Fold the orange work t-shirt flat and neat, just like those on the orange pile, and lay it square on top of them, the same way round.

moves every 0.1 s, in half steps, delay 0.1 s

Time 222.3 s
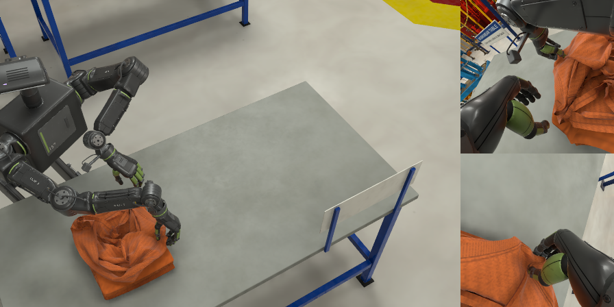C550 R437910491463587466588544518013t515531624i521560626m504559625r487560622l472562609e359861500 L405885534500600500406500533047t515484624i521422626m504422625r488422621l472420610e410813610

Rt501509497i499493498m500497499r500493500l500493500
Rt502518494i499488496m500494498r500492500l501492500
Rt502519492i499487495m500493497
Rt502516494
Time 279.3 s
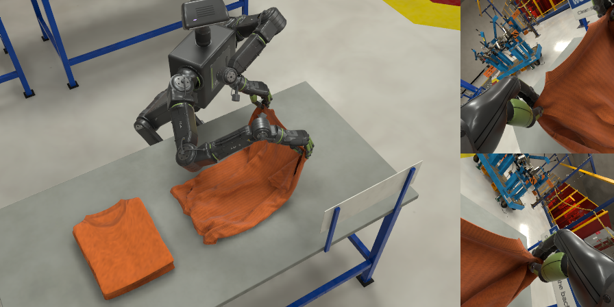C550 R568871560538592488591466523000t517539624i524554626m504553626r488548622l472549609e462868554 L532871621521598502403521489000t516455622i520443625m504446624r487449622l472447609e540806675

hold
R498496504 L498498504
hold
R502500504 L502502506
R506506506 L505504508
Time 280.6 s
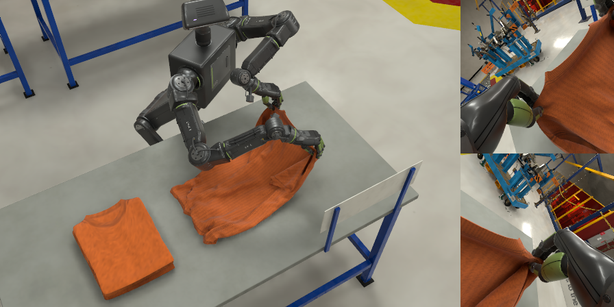C550 R581882569534593487592470525000t517539624i524554626m504553626r488548622l472549609e473872557 L545882630517598502402518487000t516455622i520443625m504446624r487449622l472447609e554814681

R555558538496500504500 L553558542498498506500
R553556536496498504500 L551560540498496506500
R551558534496498504500 L549560539498496506500
R548558533494500504500 L547558537498498506500
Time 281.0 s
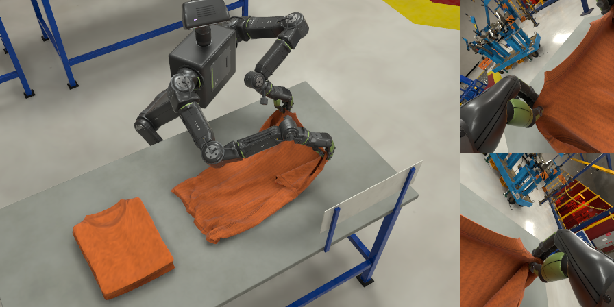C550 R595896577531594485593474527000t517539624i524554626m504553626r488548622l472549609e487877565 L559896638513599501402513484000t516455622i520443625m504446624r487449622l472447609e567824692

R546554531494500504500 L545556535500498506500
R546552531496500504500 L545556535500496506500
R544550529496498504500 L542552533498496506500
R542548527496498504500 L540550533498496506500
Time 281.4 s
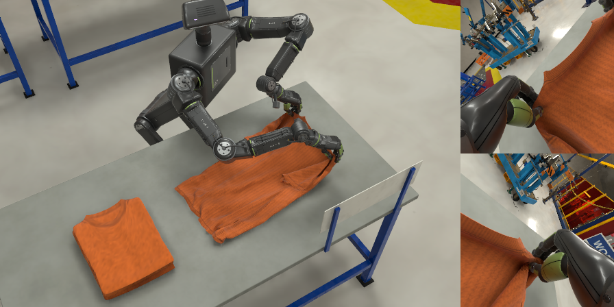C550 R605908584527595483593479528000t517539624i524554626m504553626r488548622l472549609e496880573 L569907645508600501402509482000t516455622i520443625m504446624r487449622l472447609e573831700

R542544527496500504500 L538548531498498506500
R540540525494500504500 L536546529498498506500
R538536523494498502500 L534540528498496506500
R534530522496498502500 L532534526498496506500
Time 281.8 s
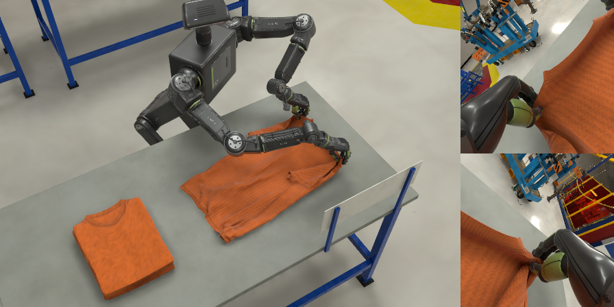C550 R613916589524595481594482529000t517539624i524554626m504553626r488548622l472549609e503880580 L577916649505600501402505481000t516455622i520443625m504446624r487449622l472447609e576835706

R528524520496500502500 L528528522498498504500
R523518516496500502500 L522522521498498504500
R519514513498500502500 L517516517
R515510509498500502500 L513512515500498502500
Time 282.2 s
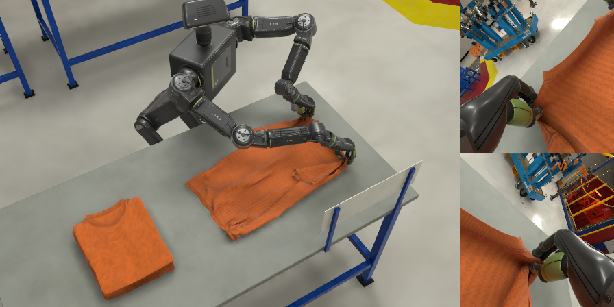C550 R620922593521595479594486530000t517539624i524554626m504553626r488548622l472549609e512879590 L584921654501600500402501479000t516455622i520443625m504446624r487449622l472447609e579839713

R510506505 L507510512
R506502504 L503508510500500502500
R502500502
L496504504
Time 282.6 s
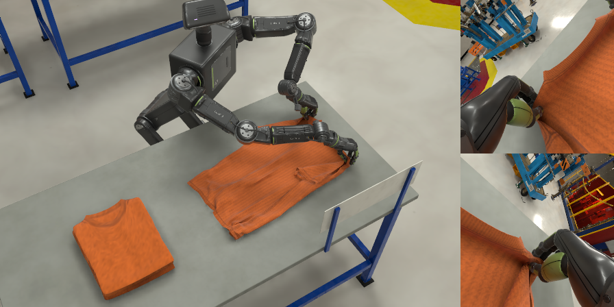C550 R622923594521595479594486530000t517539624i524554626m504553626r488548622l472549609e514878593 L586923655501600500402501478000t516455622i520443625m504446624r487449622l472447609e579839714

hold
L494502504
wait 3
Rt501523490i496484493m500493496l500501500 Lt502484493i500514495r500499500
Rt500515495i497491496m500497498r499504500l499505500 L496502506t501494497i500508497m500500499r500495500l500496500
Rt499499499i498505499m500507499r500510500l499513500 Lt499508501i500498499m500493501r500491500l498490500
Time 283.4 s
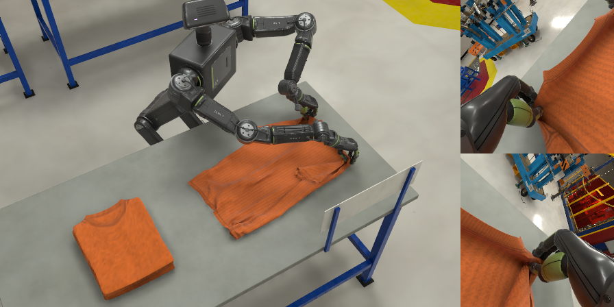C550 R622923594521595478594486530000t517539624i523554626m504553626r488548622l472550609e514878594 L586923655501600500402501478000t516455622i521443626m504446624r488448622l472446609e579839715

Rt498496501i498505499m500506500r500510500l499510500 L496504506t499513502i500496499m500493501r500491500l500491500
Rt498487501i498512499m500513500r500511500l501513500 Lt498519503i500490500m500488501r500488500l501489500
Rt499490501i499507500m500506501r500508500l501506500 L496502504t499513502i500493501m500494501r500493500l501494500
R498500502t500490500i500509500m500508500r500510500l501509500 Lt500509501i500493501m500493501r500492500l500492500
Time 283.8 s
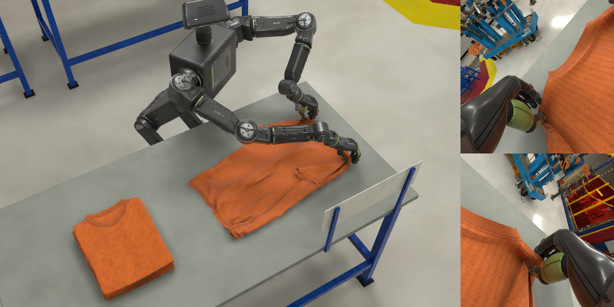C550 R622923594521595478594486530018t515531625i521563625m504564625r488560622l472564609e514878594 L586923656500600500402500478020t515470624i521435625m504435625r487436622l472434609e579840715

Rt500496500i500503500m500503500 L498500502i500496500m500496500r500495500
Rt500494500i500506500m500506500r500508500l500508500 L498500502t500505500i500495500m500495500r500494500l500494500
R496496502t500496500 L498498504
Rt500494500i500506500m500506500r500506500l500506500 L498498504t500505500i500495500m500495500r500495500l500495500
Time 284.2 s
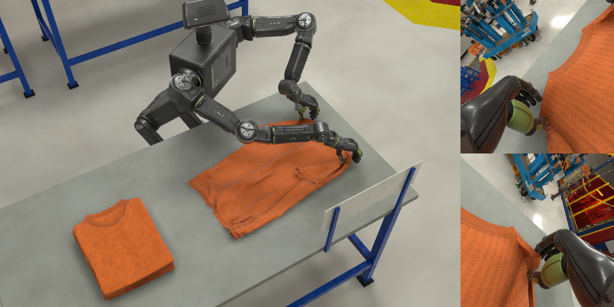C550 R622923594521595478594486530032t515523625i521570625m504570626r488571622l472573609e515878594 L586924656500600500402500478033t515477625i521429626m504429626r487429622l472427609e579840716

Rt500496500
R498494500500500502500 L498496500
R498488500m500500499 L500494500500502500500
R496478502502502500500m500499500 L500490502500504500500
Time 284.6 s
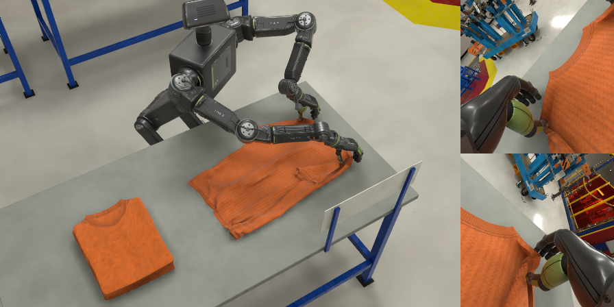C550 R622922594520596478594487530041t515519625i521575625m504575626r488575622l472577609e515877594 L586923657500600500402500479040t515481625i521425626m504425625r487425622l472423609e579840716

R496470502502506500500i500499500 L500486502500506500500i500501500r500501500
R494462500502508500500 L502482502500508500500
R492454499504508502500t500501500 L502478502500510500500
R488448495504508504500l500499500 L502474504500512500500
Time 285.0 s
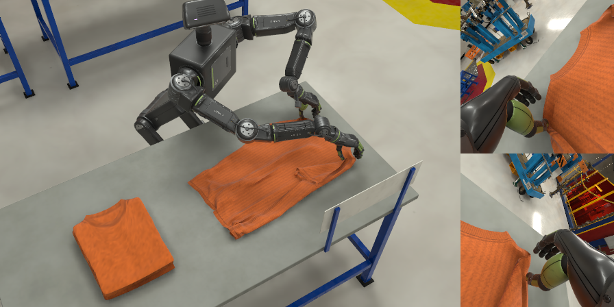C550 R622915594518596479596487525040t515519625i521574625m504574626r488575622l472577609e515874592 L587920657500600500401500485040t515481625i521426626m504425625r487425622l472423609e579837719

R484442495506510502500r500499500e497474480 L504470504500516500500t500499500m500501500l500501500
R477442490506512502500 L504468506498518500500
R471442484506514504500 L504466506500518500500
R464444478506514504500 L504464506500516500500
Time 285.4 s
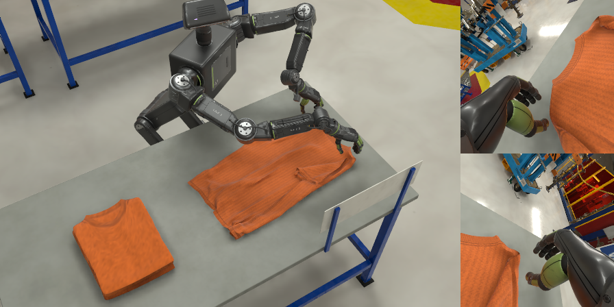C550 R618904592516597482598488517040t515520625i521574625m504574626r488574622l472577609e513871588 L588914658500600500400500496039t515480625i521426626m504426625r487425622l472424609e579834724

R462448477506514504500 L503466508500516500500
R456452473506514504500 L503468508500518500500
R452456469506512504500 L503468508500518500500
R447458466506512504500 L501468508500518500500
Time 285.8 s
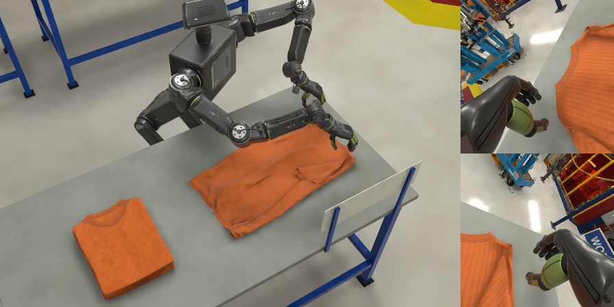C550 R608892586511598485599490505040t515520625i521574625m504574626r488574622l472576609e507867578 L590906660500600500401500511039t515480625i521426626m504426625r487425622l472424609e577830733

R443460464506514504500 L503466510500518500500
R439466460506514504500 L503468510500518500500
R435468457506514504500t500501500i500499500m500499500r500499500l500499500e455490459 L501468510500518500500t500499500i500501500m500501500r500501500
R433472455506514504500e451490459 L499468510500518500500
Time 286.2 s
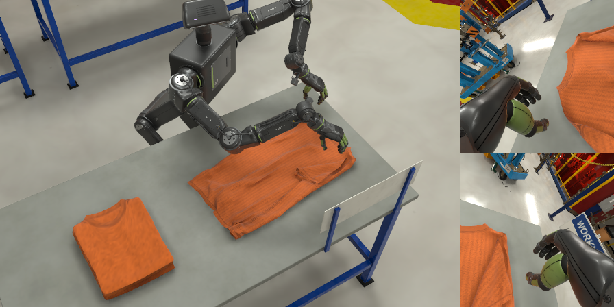C550 R597886578508599488600491495039t515520625i521574625m504574626r488574622l472576609e500866572 L590901662500600500403500523039t515480625i521426626m504426625r487426622l472424609e576828739

R430474453506512504500 L499468512500516500500
R426476451506512504500 L499470512500516500500
R424478449506514504500 L499470512500518500500l500501500e486490531
R422482447506514504500 L499470512500518500500
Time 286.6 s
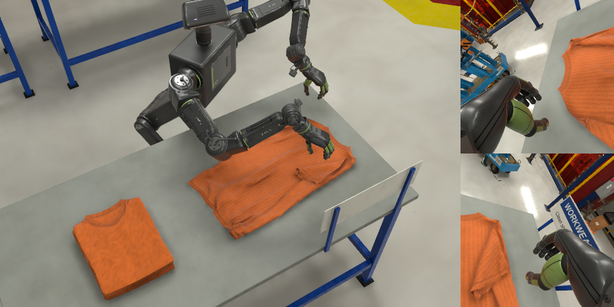C550 R579880566505600493598494483038t515520625i521573625m504573626r488573622l472576609e485865561 L591893665500600500407500538037t515480625i521427625m504427625r487426622l472424609e572826749

R420484446506512504500 L499472514500516500500
R422486445506512504500 L499472514500516500500
R428488451506512504500 L497474512500516500500
R435490457504512504500 L497478512500514500500
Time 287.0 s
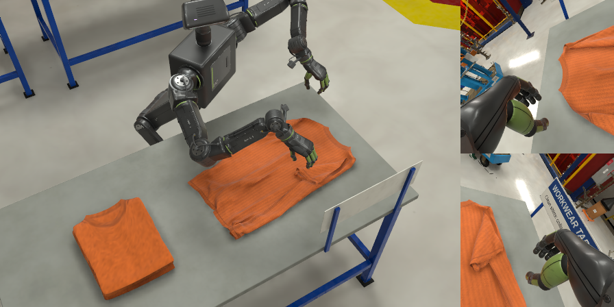C550 R564877556502600497597497474038t515520625i521573625m504573626r488573622l472576609e474865556 L590888667500600500412500548037t515480625i521427625m504427625r487426622l472425609e570825754

R443494462504508504500t500501500i500499500m500499500l500499500e453494487 L499482512498512500500t500499500i500501500m500501500r500501500
R454494469502506502500e457490489 L499484510498508500500
R464494476502506502500 L499488508500506500500
R475496486 L498492506
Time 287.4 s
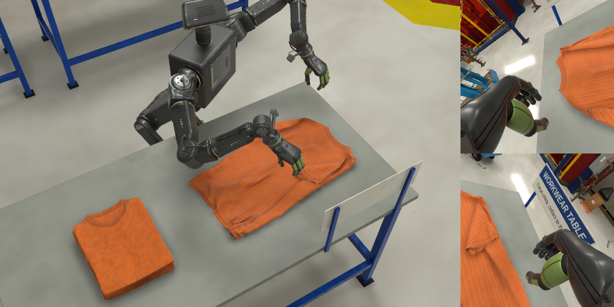C550 R552876547500600500595499468036t515521625i521572625m504572626r488573622l472575609e462864553 L590884669500600500417500555036t515479625i521428625m504428625r488427622l472425609e568826760

R485498491 L498494504500502500500
R494498496500502500500 L498496502500502500500
hold
R498496502500500500500
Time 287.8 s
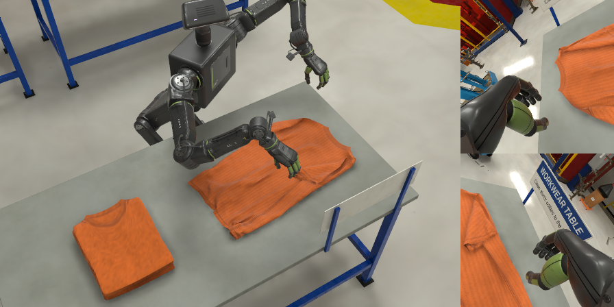C550 R550876546500600500594500466036t515521625i521572625m504572626r488573622l472575609e460863552 L590884669500600500417500556036t515479625i521428625m504428625r488427622l472425609e568826760

hold
B500500499
B496501492
B488504480
R496496504 B479506466
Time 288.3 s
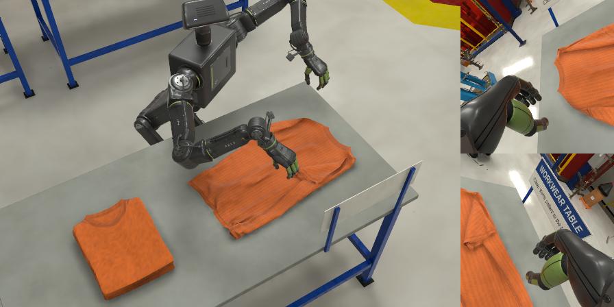C550 R547876545500600500594500465036t515521625i521572625m504572626r488573622l472575609e458863553 L589884668499600500418499558036t515479625i521428625m504428625r488427622l472425609e568826760

B472508453
B466511442
B462513435
B460514430
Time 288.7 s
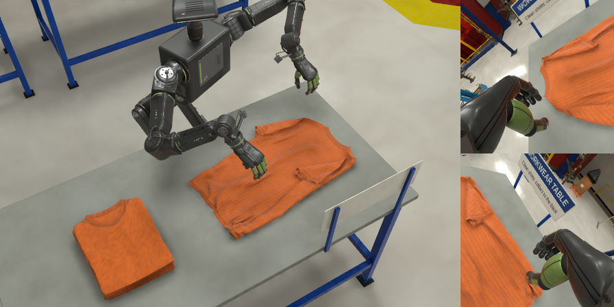C550 R515876545500600500587500451036t515521625i521572625m504572626r488573622l472575609e432863564 L575883660500600500428500570036t515479625i521428625m504428625r488427622l472425609e569826755

B459514428
B460513430
B462512435
B467511442
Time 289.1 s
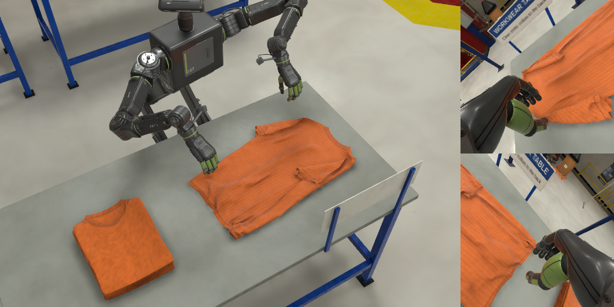C550 R472876552500600500575500433036t515521625i521572625m504572626r488573622l472575609e396863589 L556884651500600500445500584036t515479625i521428625m504428625r488427622l472425609e570826745

B473509453
B480507465
B488504480
hold
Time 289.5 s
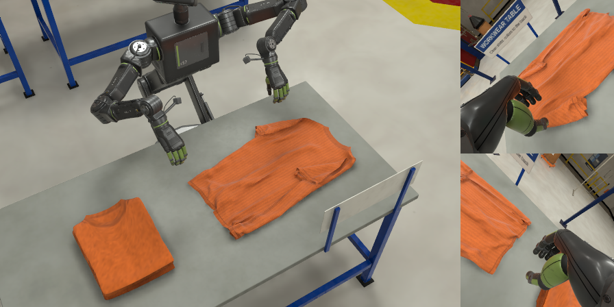C550 R447876561500600500565500424036t515521625i521572625m504572626r488573622l472575609e374864610 L544883649500600500456500590036t515479625i521428625m504428625r488427622l472425609e570826738

hold
hold
hold
hold
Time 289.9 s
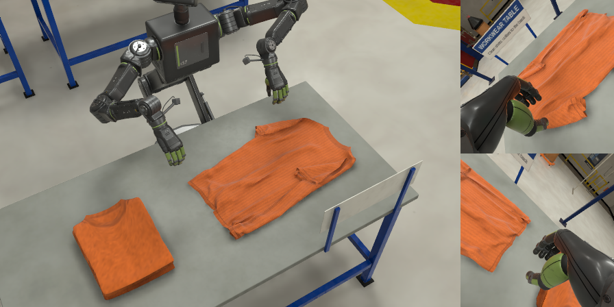C550 R447876561500600500565500424036t515521625i521572625m504572626r488573622l472575609e373863612 L544884648499600500457500590036t515479625i521428625m504428625r488427622l472425609e570826738

R501500508 L498502502500500500500i500499500m500499500
R504506506i500501500m500501500l500501500 L498508496502500502500t500501500r500499500
R508516505 L497518488506498504500m500499500
R513524509 L497526480508498503500i500499500m500499500r500498500l500499500
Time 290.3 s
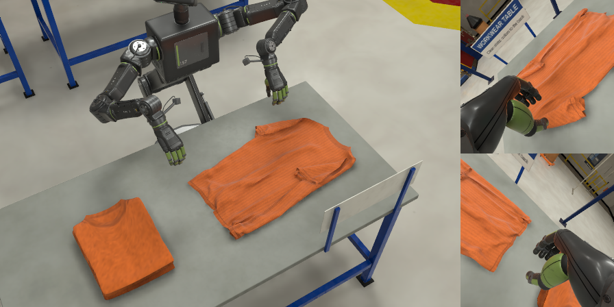C550 R448877562500600500565500424037t515521625i521572625m504573626r488573622l472575609e372864612 L543885647499600501457498590037t515479625i521427625m504427625r487427622l472425609e570826737

R517534513500502500500 L494536476510498505500t500501500r500499500
R521540517t500499500r500501500 L492544474513498507500t500501500i500499500m500499500r500499500
R523548516 L494550472515496507500i500499500m500499500
R523554518i500501500m500501500l500501500 L494552472517496509500t500502500i500499500m500499500r500499500l501499500
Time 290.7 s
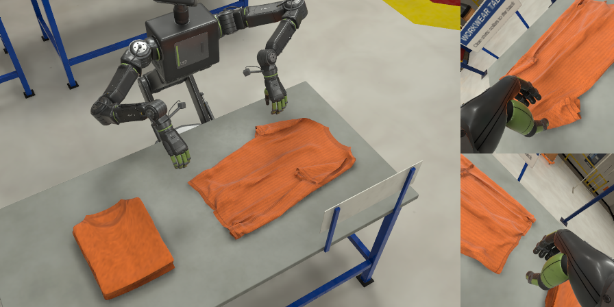C550 R452886564500600500564500423037t515521625i521573625m504573626r488574622l472576609e373867613 L542894642494599511455488589039t515480625i521426626m504426625r487425622l472424609e569827727

R521558517500502500500 L496552474517496509500i500499500m500499500
R521556515t500499500 L496550478517496509500i500499500m500499500r500499500l500498500e486512447
R519556515500502500500 L497548482519496509500i500499500m500499500r500499500e486516451
R515554515t500499500i500501500m500501500r500501500l501501500 L499542486517496509500t500501500i500499500m500499500r500498500e489524457
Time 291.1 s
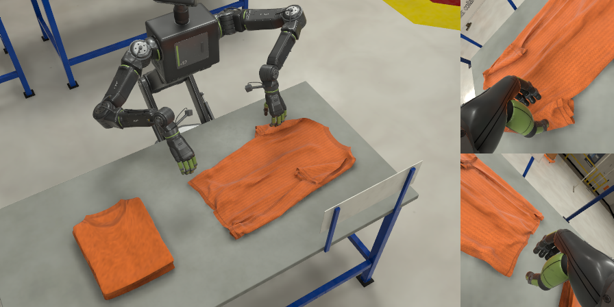C550 R457899567500600500563500423039t515520625i521574625m504574626r488574622l472576610e373873614 L541906636486596524454472584042t515482625i521425626m504425625r487424622l473422609e567830715

R515556513500502500500 L499542490517496511500i500499500m500499500r500499500e489526459
R513556509t500499500 L499540492517496509500t500501500i500499500m500499500r500499500l500499500
R511556507 L500536496510498505500t500501500i500499500m500499500
R509556507 L498532500t500502500i500499500m500499500r500499500l500498500
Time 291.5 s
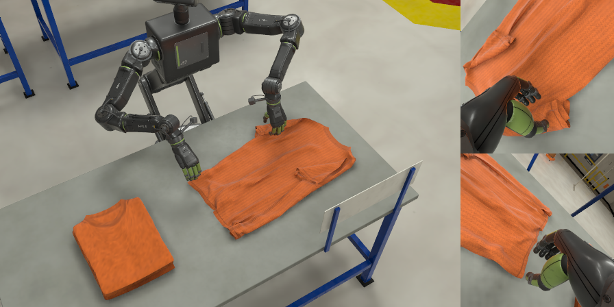C550 R460912570500600500563500422041t515519625i521575625m504575626r488575622l473577609e374878615 L541916634479591536454458578044t515482625i521424626m504424626r487423622l472421609e564836706

R507550508 L498526502i500499500m500499500r500499500l500499500
R502542506t500499500i500501500m500501500r500501500l500501500 L500522504i500498500m500499500r500498500l500499500
R500534502 L500516504i500499500m500499500r500499500
R502526502t500499500 L500512504t500501500i500499500m500499500r500499500l500499500
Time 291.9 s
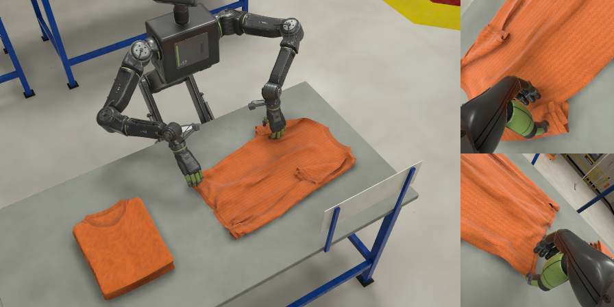C550 R461923570500600500562500422042t515519625i521575625m504575626r488576622l473578610e374883617 L540922634479591536454458578047t515484625i521422626m504422626r487422622l472420609e564839704

R500516502 L498508502i500499500m500499500r500499500
R500508502 L498504502
R498502502498502500500
hold
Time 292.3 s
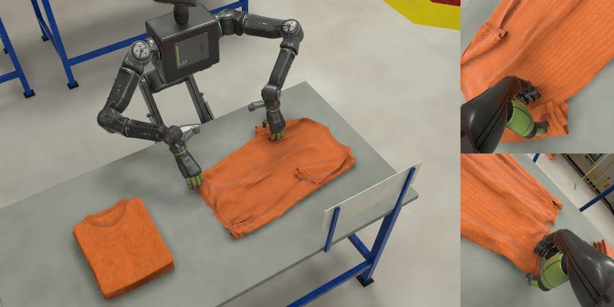C550 R461927570500600500562500422043t515518625i521576625m504576626r488576622l473578610e374885618 L540924634479591536454458578048t515485625i521421626m504421626r487421622l472419609e564840704

R500498502
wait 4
R500496500
hold
hold
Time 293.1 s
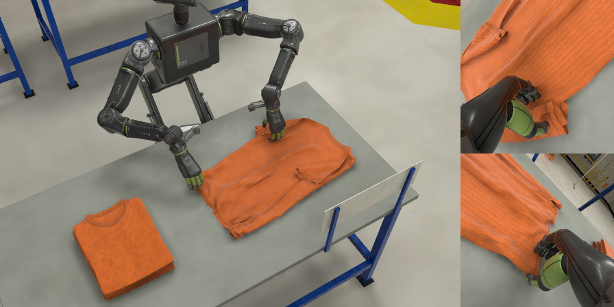C550 R461927570500600500562500421043t515518625i521576625m504576626r488576622l473578610e374885618 L540923635479591536454458578048t515485625i521421626m504421626r487421622l472419609e564840704

hold
R500500502 L498498506i500501500r500501500
R500502502 L497500510t500499500m500501500l500501500
R498504502 L495500510
R498504502 L495498508
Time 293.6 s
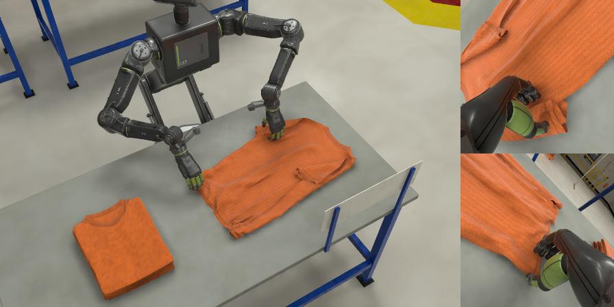C550 R461928570500600500562500422043t515518625i521576625m504576626r488576622l473578610e375885618 L539924636479591536454458578047t515484625i521422626m504422626r487421622l472420609e564840704

L498498506
R500498502
Re500494498
Rt500502500m500499500r500496500l500496500 Lt500499500i500501500m500501500r500505500l500505500
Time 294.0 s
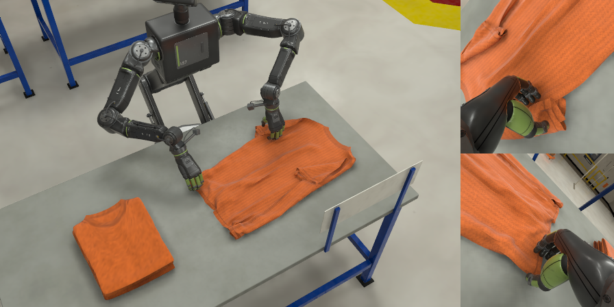C550 R461928570500600500562500422043t515518625i521576625m504576626r488576622l473578610e374886618 L539924636479591536454458578047t515484625i521422626m504422626r487421622l472420609e565840705

Ri500498500m500498500r500499500l500498500 L498498502t501493499i500504499m500502499r500507500l500506500
R500498502t500501500 Lt500499500i500501500m500501500r500503500l500502500
Rl500501500 Lt500492499i500504500m500503500r500503500l501503500
Rt500502500m500499500r500496500l500497500 Lt500499500i500502500m500503500r500499500l501499500
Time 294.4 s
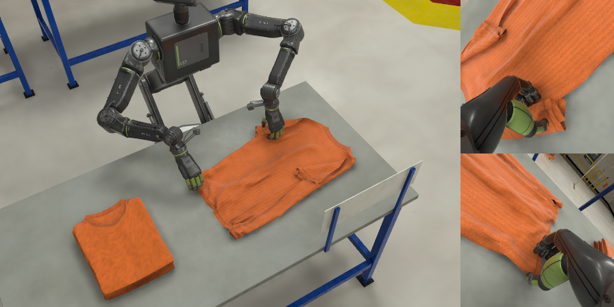C550 R461928570500600500562500421040t515520625i521574625m504574626r488575622l473576610e374885618 L539924636479591536454458578042t515481624i521424625m504424625r487427622l472425610e565840705

Rt501506499i500498500m500498499r500493500l500494500 L500498504t500495499i500503499m500502499r500503500l500503500
Rt500503500i500497500m500497500r500498500l500498500 Lt500501500i500502500m500503500r500501500l500500499
Rt500506499i500497500m500498500r500496500l500496500 L498498504t500496500i500502500m500501500r500504500l500504500
R500498500t500499500i501500500m501500500r500501500l500501500 Lt501489498i500506499m500503499
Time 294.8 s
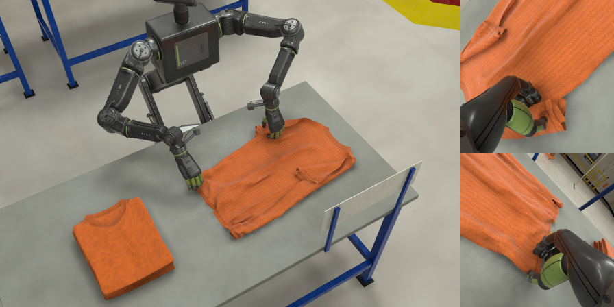C550 R461928570500600500562500421033t515523624i521571625m504572625r488570622l473572610e374885618 L539924637479591536454458578034t515477624i521428625m504427625r487429622l473427609e565840705

Ri501500500m501500500r500502500l500502500 Lt500501500i500499500m500499500r500499500l500500501
Li500499501m500500501r500497500l500497500
Rt500500501r500497500l500497500 Lt499505501i500497501m500498501r501500500l500500499
Rt500508499i499496499m499498499r500495499l500495500 Lt500496500i500502500m500501500r500504500l500504499
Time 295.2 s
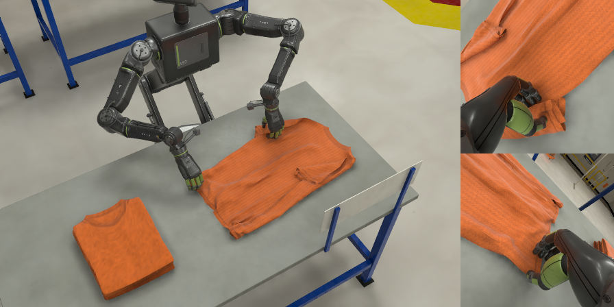C550 R461928570500600500562500421034t515523624i522571625m505571625r487571622l473573610e374885617 L539924637479591536454458578033t515476624i521428625m504428625r487429622l472427610e565840705

Rt501515497i499492499m499496499 L498498504t500501501i500501500r500502500l500502500
Rt501517496i499491499m500495499r500497500l500497500 Lt500495499i500504499m500503499r500504500l500503500
Rt501508498i500495499r500497500l500497500 Lt500503500i500501500m500502500r500498500l500498500
Rt500501500i500499500m500498500r500497500l500497500 Lt500501500i500502500m500503500r500499500l500499500
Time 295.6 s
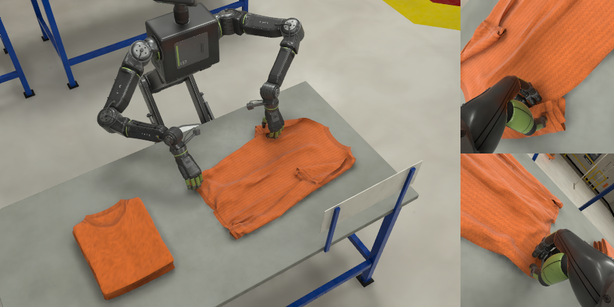C550 R461928570500600500562500422010t516539621i521562624m504567624r488565622l472567610e374885617 L539924637479591536454458578028t515473624i521431625m504430625r488432622l472430609e565840705

Rt499495501i500502500r500499500l500499500 Lt500497500m500499500r500502500l500502500
Rt499491502i500504501m500501501r500502500l500503500 Lt500501500i500499500m500499500r500501500l500501500
R502498502t499489502i500505501m500502501r500504500l500504500 Lt500494499i500503500m500502500r500504500l500504500
Rt500493502i500502501m500500501r500502500l500502500 Lt500500501i500502500m500504500r499500500l501500500
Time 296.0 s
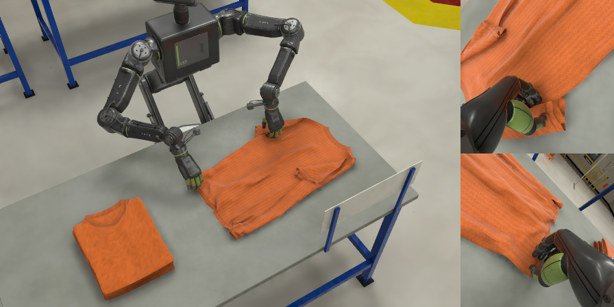C550 R461928570500600500562500421021t515531623i521566625m504567625r488566621l472568610e375885617 L539924637479591536454458578027t515473624i521432625m504430625r488433622l472431609e565840705

R500496500t500497501 L500498504t500496500m500501500r500502500l500502500
Rr500497500l500497500 L498498504t500500501i500502500m500503500
Rt501508498i500497499m500498499r500495500l500494500 L498498504t500496499i500503500m500501500r500504500l500504500
R500498502t501515496i500493498m500496498r500495500 Lt500501500i500501500m500503500r500499500l500499500
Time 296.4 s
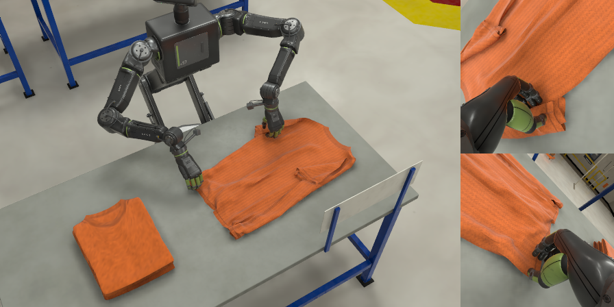C550 R461928570500600500562500422024t515528624i521566625m504566626r488565622l472567610e375885617 L539924637479591536454458578022t515471624i521434625m504433625r488435622l472433609e565840705

Rt501517495i500492498m500495498 Lt500494499i500502500m500501500r500503500l500503500
Rt501512496 Lt501489497i500505498m500502499
Rt501508498i500496499m500497500r500499500l500499500 Lt502482494i499509497m500504498
Rt500501500i500498500r500498500l500498500 L498498504t501485495i499508498m500504499r500502500l500502500
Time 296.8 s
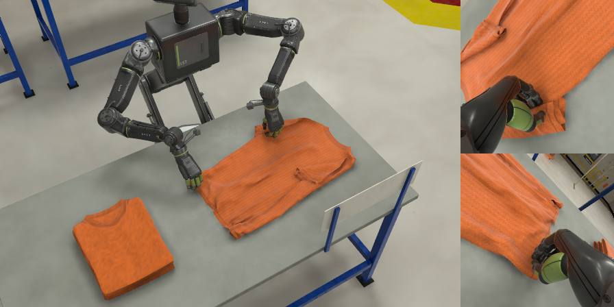C550 R461928570500600500562500421000t517546619i521558623m504561624r488561621l472563610e375885617 L539924637479591536454458578005t516459621i521441623m504436624r487438622l472436609e565840705

Rt499488505i500505502m500502502r500498500
R500498500t499495503i500500501m500500501r500502500l500502500 Li500505499m500502500r500502500l500502500
Rt499492503i500503501m500501501r500498500l500498500 Lt501493498m500502500r500502500l500502500
R500496502t500503499i500498499m500498499r500497500 Li500507498m500503500r500502500l500502500
